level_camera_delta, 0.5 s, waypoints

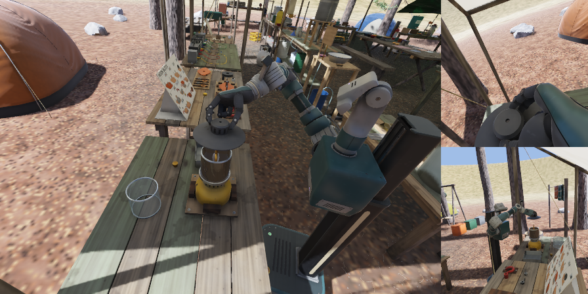R 26 304 500, -26 60 -76, -95 -1 31, 47, tips 15 16 124, 24 79 125, 5 78 125, -10 41 57, -21 40 52. Camera 1441, 5 62 78, 100 -8 0

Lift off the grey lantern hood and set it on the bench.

R501504375500509500485t503535490i498481496m501482494r500501498l500500500
